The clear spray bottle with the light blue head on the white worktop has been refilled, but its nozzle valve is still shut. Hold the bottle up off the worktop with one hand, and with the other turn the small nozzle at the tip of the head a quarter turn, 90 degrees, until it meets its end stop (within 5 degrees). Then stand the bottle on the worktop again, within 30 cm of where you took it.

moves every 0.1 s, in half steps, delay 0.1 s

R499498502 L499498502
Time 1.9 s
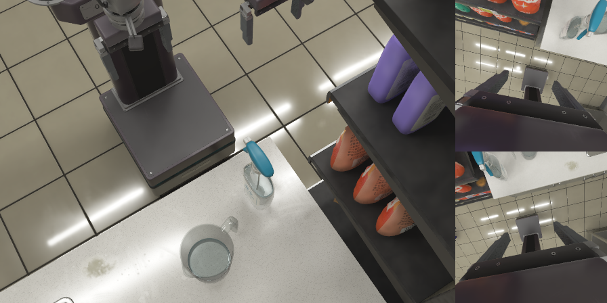C568 R453753398500600500415500448110e411669444 L520762423500600500415500448110e492675478

R499500502 L498500501
R497506503e500506500 L498506501e500506500
R497512503e499514502 L497512503e499514502
R498518501e499522502 L499520504e499522502
R499526502e500528500 L499526502e500528500
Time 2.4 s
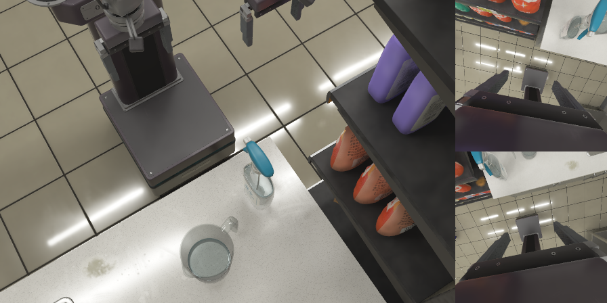C568 R453755398500600500415500448110e411671444 L520763423500600500415500448110e492676477

R499532502e500534500 L499532502e500534500
R499538502e500540500 L498538501e500538500
R498544501e500542500 L498544501e500542500
R497550503e500542500 L499548504e501544498
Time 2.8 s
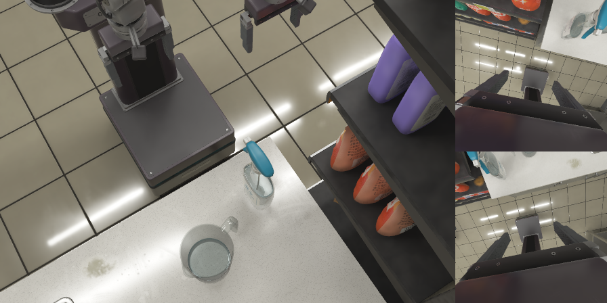C568 R453762398500600500415500448110e412678444 L520771423500600500415500448110e492683477

R497548503e500542500 L499546504e500542500
R499542504e500542500 L499542502e500542500
R499538502e500542500 L498540501e500542500
R499542502e500542500 L498542501e500542500
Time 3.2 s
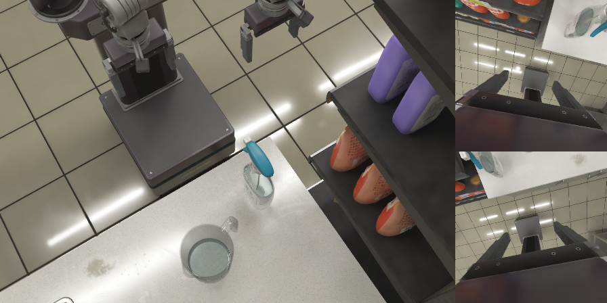C568 R453772399500600500415500448110e412687444 L520781423500600500415500448110e493693477

R499540502e500542500 L499538502e499540502
R498538501e500542500 L499538502e499540502
R498540501e500542500 L499540502e500540500
R499540504e500540500 L497540503e500540500
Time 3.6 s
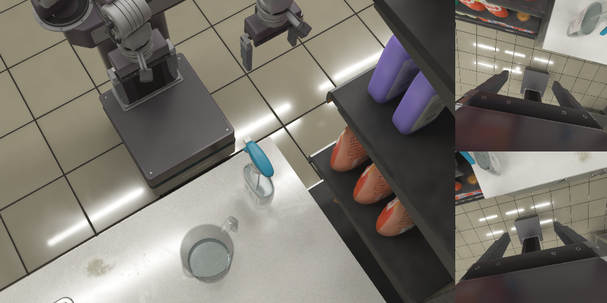C568 R453781398500600500415500448110e412696443 L520790423500600500415500448110e493702477

R499536504e499540502 L498536501e499540502
R499538502e500542500 L499538502e500542500
R498540501e500542500 L499540502e500542500
R498540501e500542500 L499538502e499540502
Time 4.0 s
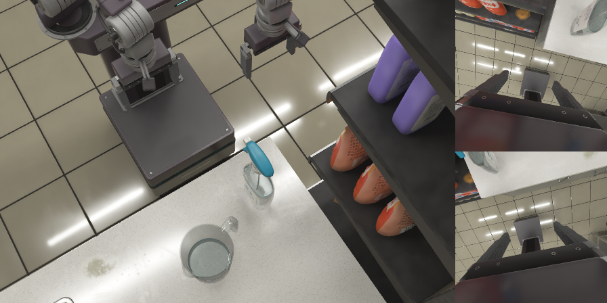C568 R453790399500600500415500448110e412705444 L520799423500600500415500448110e492711477

R499542502e500542500 L498540501e500540500
R499540502e500542500 L497540503e500542500
R498538501e499542502 L497540503e500542500
R498538501e499542502 L499538502e499542502
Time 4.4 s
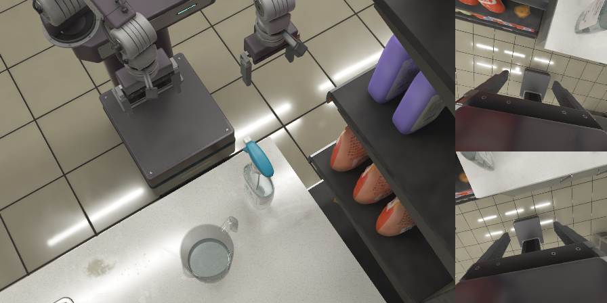C568 R453799398500600500415500448110e412714443 L520808423500600500415500448110e492720477

R499542504e500542500 L499542502e500542500
R499540504e500542500 L499540502e500542500
R499542502e500542500 L499542502e500542500
R499540502e500542500 L499540502e500542500
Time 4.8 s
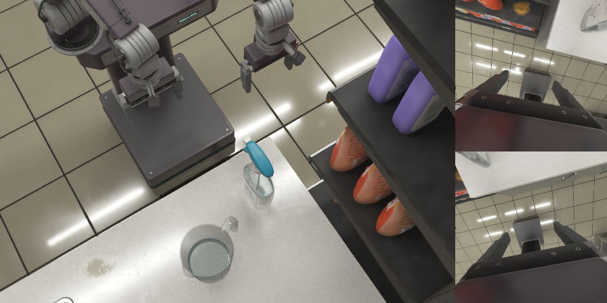C568 R453808399500600500415500448110e412723444 L520817423500600500415500448110e492729477

R498538501e500542500 L498538501e499542502
R498538501e500542500 L498538501e499542502
R499542502e500542500 L498542501e500542500
R499542502e500542500 L499542502e500542500
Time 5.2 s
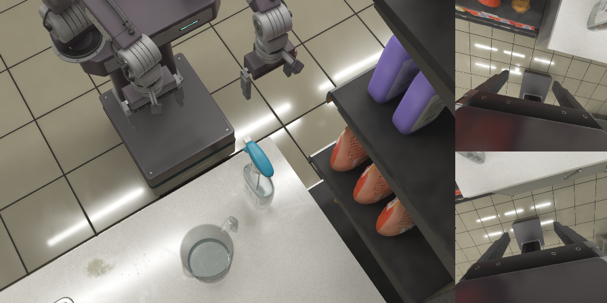C568 R453817398500600500415500448110e412732444 L520826423500600500415500448110e492738477

R499542502e500542500 L499540502e500542500
R498540501e500542500 L499540502e499542502
R498540501e500542500 L499540502e500542500
R499538502e499542502 L498538501e500542500
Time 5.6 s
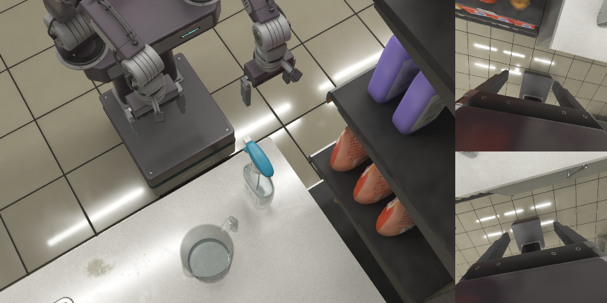C568 R453826398500600500415500448110e412741443 L520835423500600500415500448110e492747477

R499542502e500542500 L498540501e500542500
R499540502e500542500 L499540502e500542500
R498538501e499542502 L499540502e500542500
R499540502e499542502 L499540502e500542500
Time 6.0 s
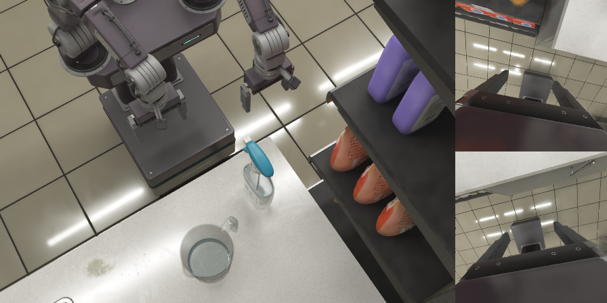C568 R453835398500600500415500448110e412750443 L520844423500600500415500448110e492756477

R499542502e500542500 L497540503e499542502
R499536502e499542502 L499536502e499540502
R498528501e497540503 L499530502e499540504
R498522501e497532503 L499522502e499532502
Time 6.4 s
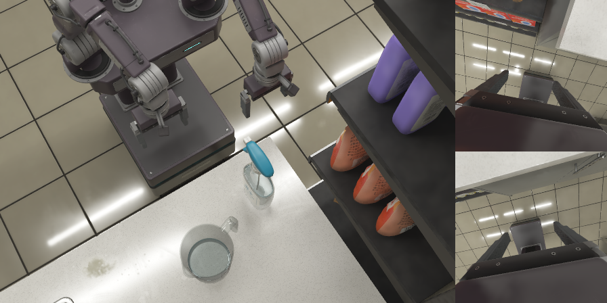C568 R453844398500600500415500448110e412759444 L520853423500600500415500448110e492765477

R499516504e499520502 L498514501e499520502
R499508502e500510500 L498508501e500510500
hold
hold
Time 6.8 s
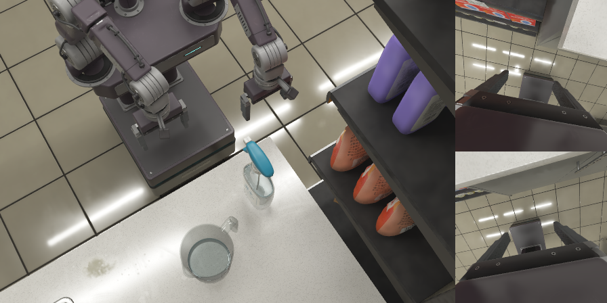C568 R453848399500600500415500448110e411764444 L520857423500600500415500448110e492770478

hold
R494484498493500496500 L496494493493500496480
R490466493486500492500 L493486481486500492500
R483446487477500485500 L489476474477500485500
R482434482472500483500 L487470465470500481500
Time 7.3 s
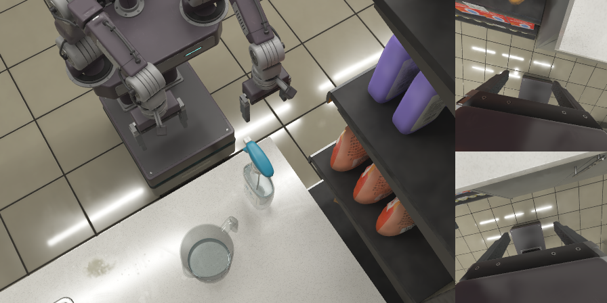C568 R453844398503600495415500448110e408763447 L519855421503600495415500448093e491769479

R482432482472500483500 L485466460466500480500
R484440483475500484500 L485466458466500480500
R489458486482500491500 L488466457468500480500
R494476492489500495500 L489466459468498480500
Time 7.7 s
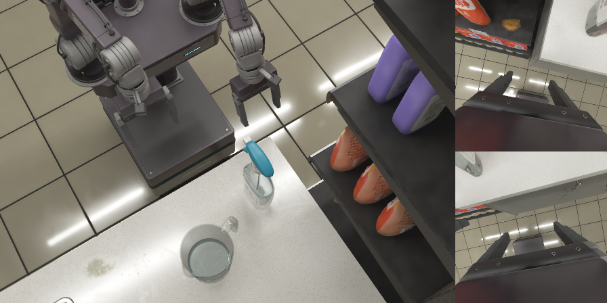C568 R449831394515596476415501448110e398761459 L516849413517595473415501448090e484764488

R499488498 L489466459468498480500
R500496500498500499500 L487464459466500480500
L487464461468500480500
R499500502 L486464463470500483500
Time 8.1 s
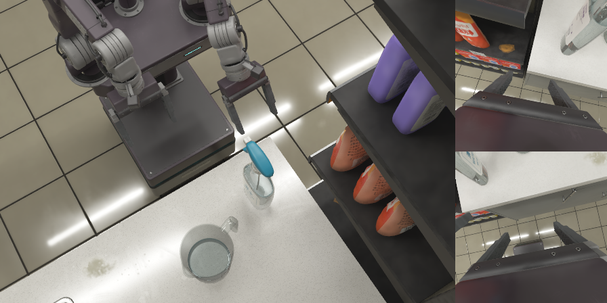C568 R448827392518594471415500448110e395761461 L514841404531582452415501447090e480762494

L487468467472500483500
L490470470473500484500
L490470470475500486500
L490470470475500486500
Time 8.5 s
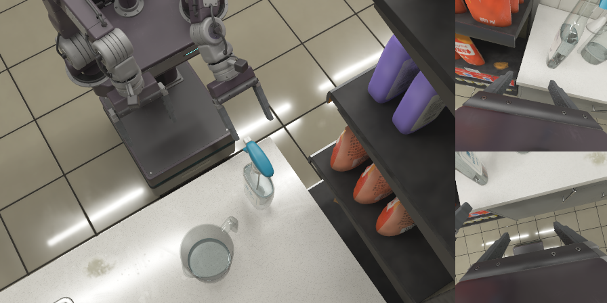C568 R448827393518594471415500448110e395761461 L511835396541566437415501447090e478762496

L488468469473500484500
L487462465470500481500
L484458462466500480500
L484458462464500479500
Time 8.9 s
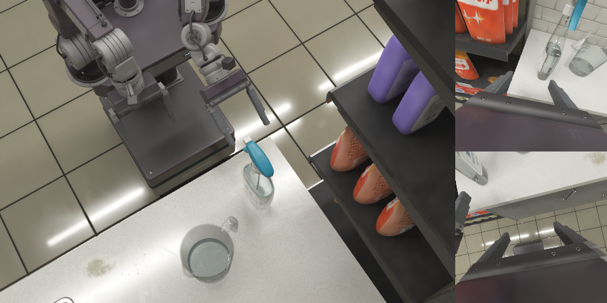C568 R448827393518594471415500448110e395761461 L508828390547548426415501447090e476762494

L483458464466500480500
L485460466470500483500
L488470476477500487500
L492482485484502491500
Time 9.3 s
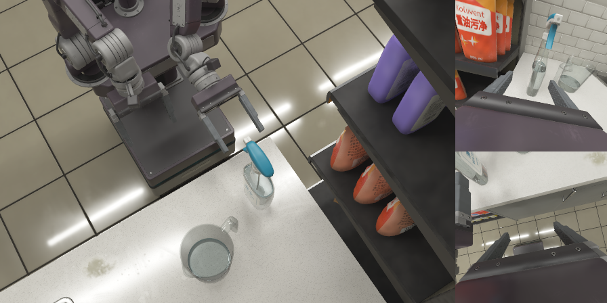C568 R448827393518594471415500448110e395761461 L505820382553522418416500446090e474764487

L498490493
L500496500
hold
hold
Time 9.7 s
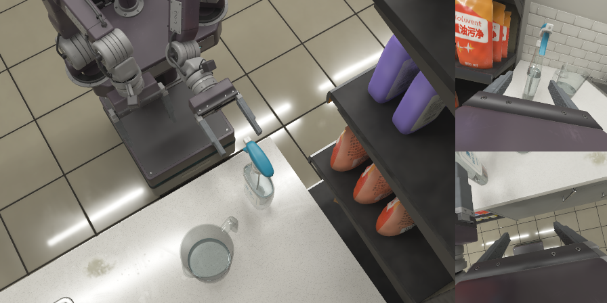C568 R448827393518594471415500448110e395761461 L504817379553514416415500447090e473765484

hold
R506478493495500496493 L505512483499500498500
R513452483488500492500 L511526464495500496500
R523426471481500488500 L521536442493500496500
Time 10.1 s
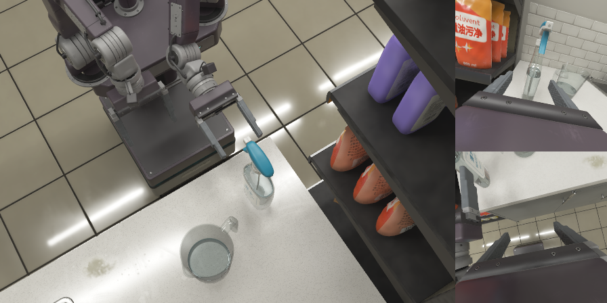C568 R449824392519593468415500448109e395761462 L504819377553513416415500447090e473766482

R533408466473500484493 L532540426493502496500
R542402464470500483500 L539536424493502496500
R547404468468500480493 L539528432493502496500
R555408470468500480500 L532518449493502496500
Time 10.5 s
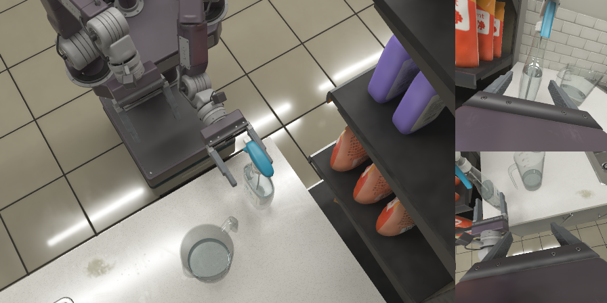C568 R456805384529582451415500448089e394761463 L511827361553507415415500447090e475775466

R558414473466500480493 L521508464495502496493
R564424479466500480500 L512502479
R570430483466500480493 L507500490
R575438486468500480500 L502500499500502500493
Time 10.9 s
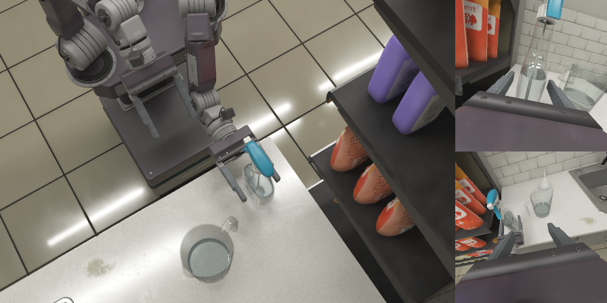C568 R469788378539564434414499448075e394761462 L515829354552503415415500448083e478782458

R578446489468500480493 L501500502
R585456494466500480500 L501498502500500500493
R588464497466500480493
R587472502470498481500 L499498502500500500493
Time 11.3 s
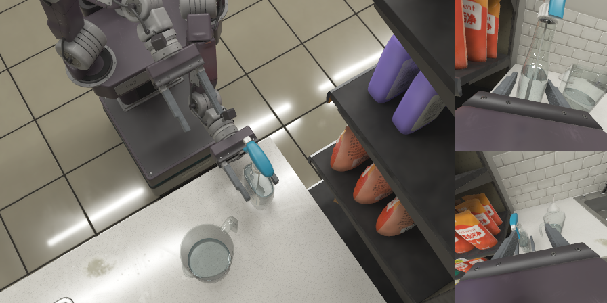C568 R486778376546541421414499449061e398761459 L516829354552504414414500448069e479782458

R577480506473498484493
R557488506481498488500 L499498502498500499493
R534494504488498492493
R514496502 L498498501500500500493
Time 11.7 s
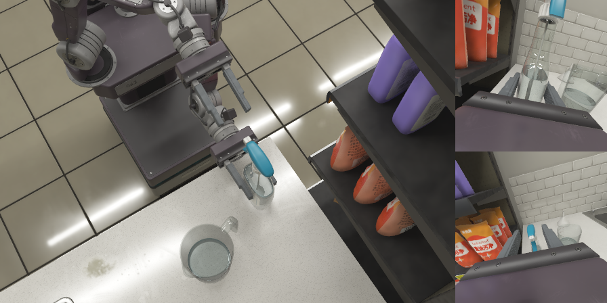C568 R501774376550523416414500449047e407762456 L516829354552503414414500448055e479782458

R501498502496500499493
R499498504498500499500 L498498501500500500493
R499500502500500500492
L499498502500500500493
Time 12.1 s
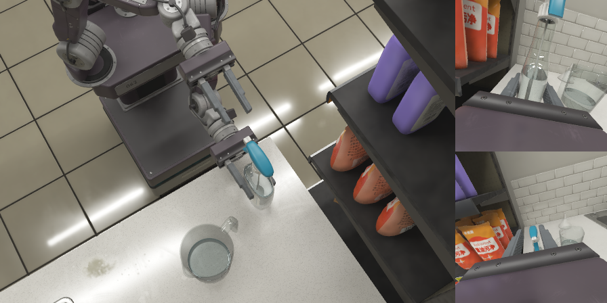C568 R502774377550521416414500448032e408762456 L516829354552503414414500448050e479782458

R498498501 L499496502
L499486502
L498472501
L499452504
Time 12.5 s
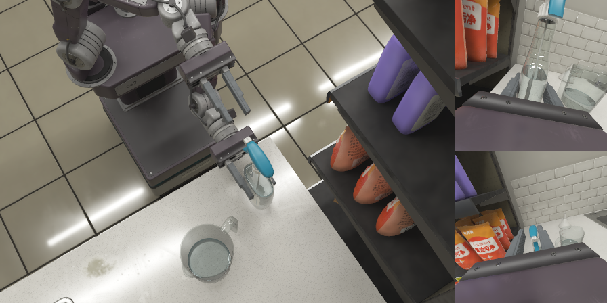C568 R502774376550521416414500449032e408762456 L516828354552504414414500448049e479782458

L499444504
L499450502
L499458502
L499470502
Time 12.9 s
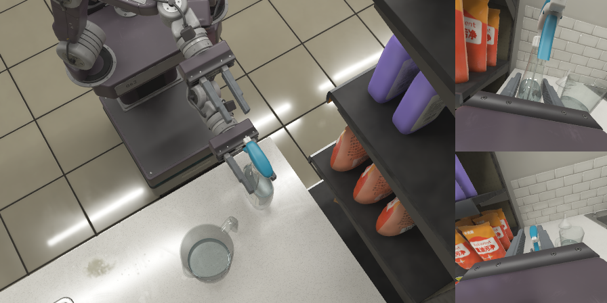C568 R502774377550521416414500448032e408762456 L516818354552503414414500448050e478778463

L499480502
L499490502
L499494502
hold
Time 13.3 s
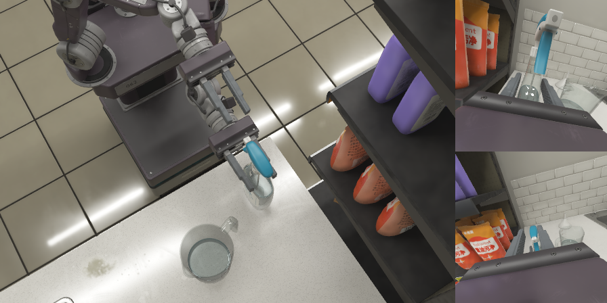C568 R502774376550521416414500449032e408762456 L516814354552503414414500448050e478776465

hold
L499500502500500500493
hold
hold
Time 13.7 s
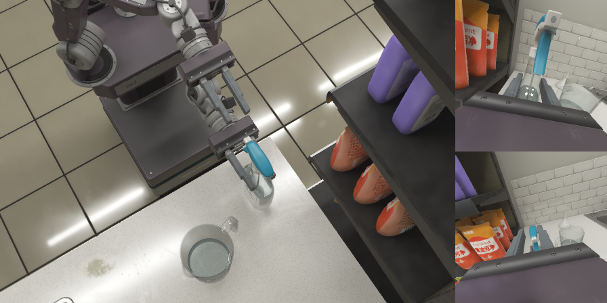C568 R502774376550521416414500449032e408762456 L516814354552503414414500448043e478776465

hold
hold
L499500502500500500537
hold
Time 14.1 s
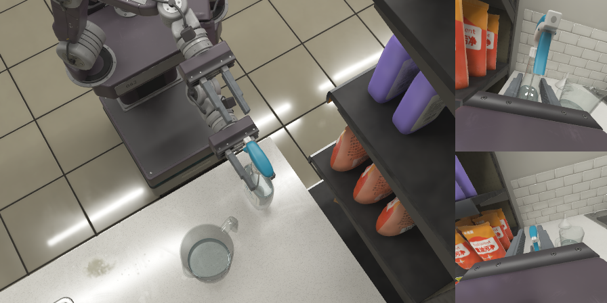C568 R502774376550521416414500449032e408762456 L516814354552503414414500448042e478776465

hold
hold
L499506502
L497526503
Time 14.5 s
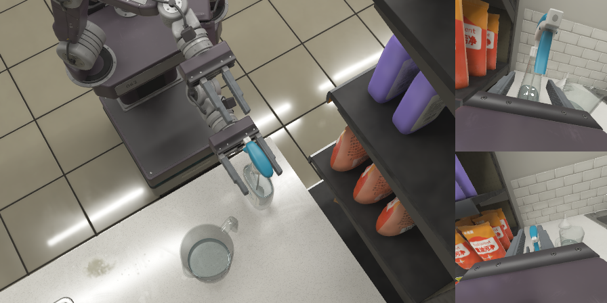C568 R502774376550521416414500449032e408762456 L516815354552503414414500448079e478776465

L497546503
L498558501
L499554502
L499538502
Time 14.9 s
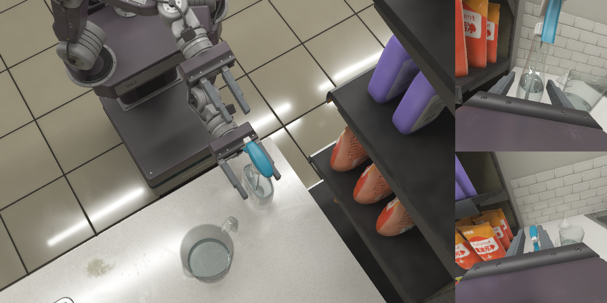C568 R502774376550521416414500449032e408762456 L515825354552503414414500448079e478780460

L499520502
hold
L499500504
L499498502500500500493
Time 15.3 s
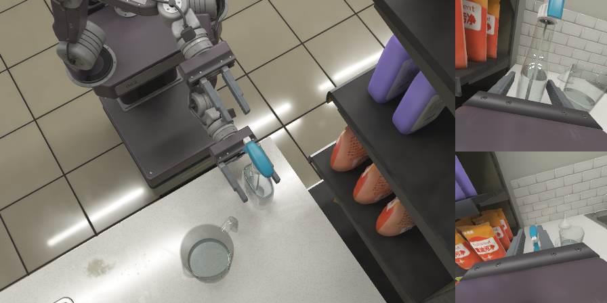C568 R502774376550521416414500449032e408762456 L515829354552503414414500448079e478782458

L499498502
hold
L499498502500500500493
hold
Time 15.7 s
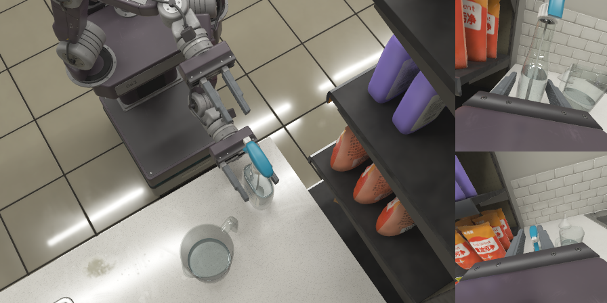C568 R502774376550521416414500449032e408762456 L515829354552503414414500448065e478782458

L499498502500500500493
hold
L499498502500500500493
hold
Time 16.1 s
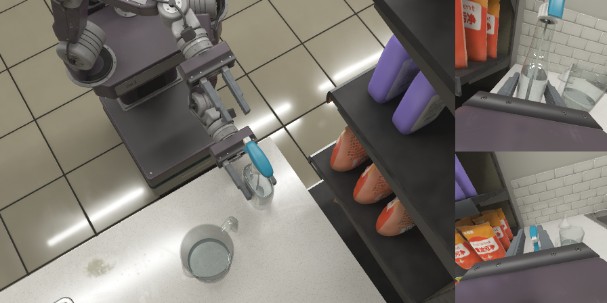C568 R502774376550521416414500449032e408762456 L516829354551503414414500448051e478782458

L499498502500500500493
hold
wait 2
L499498504500500500493
hold
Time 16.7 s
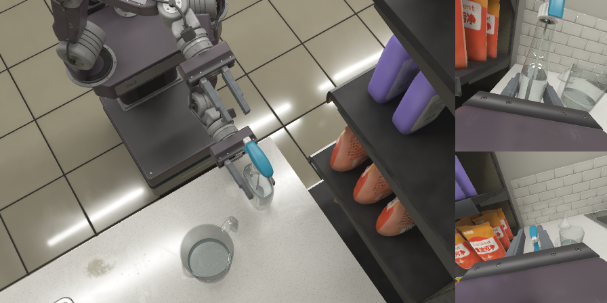C568 R502774376550521416414500449032e408762456 L516829354551504414414500448050e478782458

hold
L499486502
L499472502
L499452502
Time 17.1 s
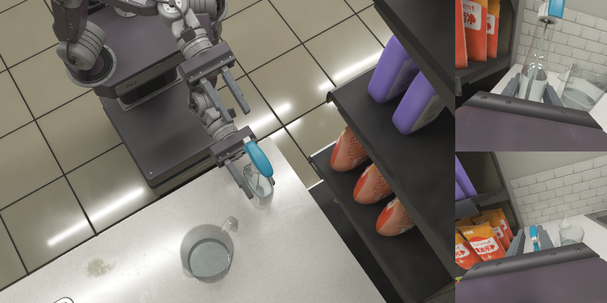C568 R502774376550521416414500449032e408762456 L516829354551504414414500449049e478782458

L497440503
L497442503
L499450504498500499500
L501464502
